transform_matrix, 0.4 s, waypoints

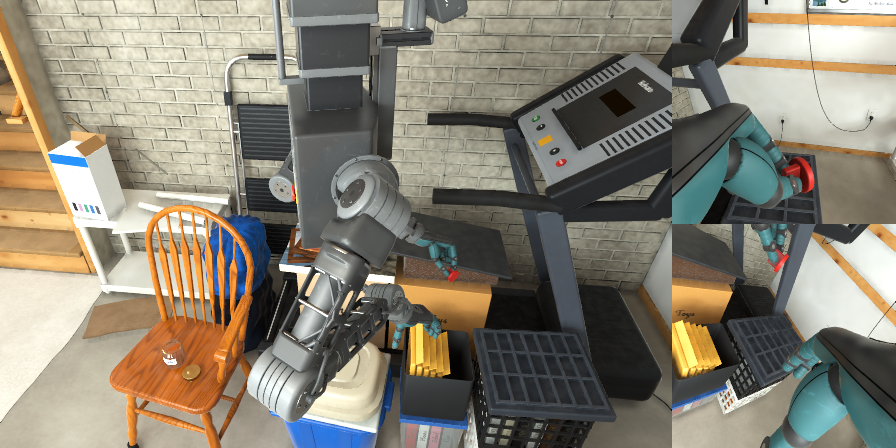R 184 -113 997, 0 -1 -100, 93 36 0, 91, tips 15 -7 125, 21 100 126, 4 100 125, -13 101 122. L 342 79 1038, 21 -57 -80, -98 -17 -14, 0, tips 21 -39 124, 16 -56 125, 7 -45 63, -10 -43 56. Base. Camera -102 -906 1931, 9 82 -57, 99 -13 -2
right matrix: -0.356 0.934 0.004 0.184 0.934 0.356 -0.007 -0.113 -0.008 0.001 -1.000 0.997; gripper: 0.091; thumb: 0.015 -0.007 0.125; index: 0.021 0.100 0.126; middle: 0.004 0.100 0.125; ring: -0.013 0.101 0.122
left matrix: 0.054 -0.977 0.208 0.342 -0.806 -0.165 -0.568 0.079 0.589 -0.137 -0.797 1.038; gripper: 0.000; thumb: 0.021 -0.039 0.124; index: 0.016 -0.056 0.125; middle: 0.007 -0.045 0.063; ring: -0.010 -0.043 0.056
base: 0.000 0.000 0.000

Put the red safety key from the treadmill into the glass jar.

right matrix: -0.300 0.954 0.003 0.146 0.954 0.300 -0.005 -0.126 -0.005 0.002 -1.000 0.987; gripper: 0.092; thumb: 0.016 -0.007 0.125; ring: -0.013 0.100 0.121
left matrix: 0.086 -0.988 0.131 0.262 -0.671 -0.155 -0.725 0.039 0.736 -0.025 -0.676 0.993; thumb: 0.022 -0.058 0.117; index: 0.020 -0.037 0.117; middle: 0.007 -0.045 0.062
